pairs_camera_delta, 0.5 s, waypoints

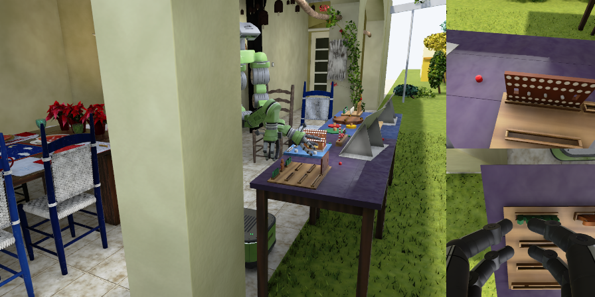R 249 45 1719, 4 96 27, 47 -26 85, 16, tips 18 -16 146, 18 16 147, -18 16 147, -18 -16 146. L 525 -5 1863, 84 49 -23, -39 27 -88, 126, tips 18 99 127, 18 -101 130, -18 -101 130, -18 101 130. Base. Camera 1447, -4 -96 -27

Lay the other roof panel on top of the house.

R: position x=+0 y=+0 z=+0 rotation rx=-0.2 ry=-0.3 rz=+0.2 grip=+1 thumb thumb_x=+0 thumb_y=+0 thumb_z=+0 index index_x=+0 index_y=+0 index_z=-1 middle middle_x=+0 middle_y=+0 middle_z=-1 ring ring_x=+0 ring_y=+0 ring_z=+0 | L: position x=+1 y=+54 z=-36 rotation rx=-1.4 ry=+6.6 rz=-1.6 thumb thumb_x=+0 thumb_y=+0 thumb_z=+0 index index_x=+0 index_y=+1 index_z=+0 middle middle_x=+0 middle_y=+1 middle_z=+0 ring ring_x=+0 ring_y=-1 ring_z=+0 | base forward=+0 left=+0 turn_left=+0.0
